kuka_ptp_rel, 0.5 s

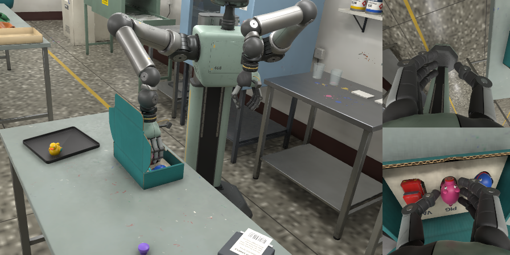R joints -44 124 21 106 -49 12 112, 512 -421 42, 13 4 -99, 93 34 13, 42, tips 0 -23 145, 23 32 147, 0 36 149, -23 32 147. L joints 131 3 -111 93 -70 40 -90, 481 -41 238, 0 0 -100, 0 -100 0, 32, tips 0 25 145, 23 -24 147, 0 -24 147, -23 -24 147. Torso joints 648. Base. Camera 1841 -617 805, -87 23 -42, 22 97 8

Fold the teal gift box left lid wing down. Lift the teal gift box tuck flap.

R: PTP_REL {A1 12.64, A2 -1.14, A3 -0.98, A4 3.39, A5 -8.71, A6 5.51, A7 -0.26}
R: GRIP(33.7)
R: SET_thumb({thumb_x 0.0, thumb_y -2.9, thumb_z -0.6})
R: SET_index({index_x 0.0, index_y -4.4, index_z 0.1})
R: SET_middle({middle_x 0.0, middle_y -8.3, middle_z -1.9})
R: SET_ring({ring_x 0.0, ring_y -4.3, ring_z 0.1})
L: PTP_REL {A1 0.05, A2 0.11, A3 0.11, A4 0.22, A5 -0.01, A6 -0.07, A7 0.14}
L: GRIP(31.5)
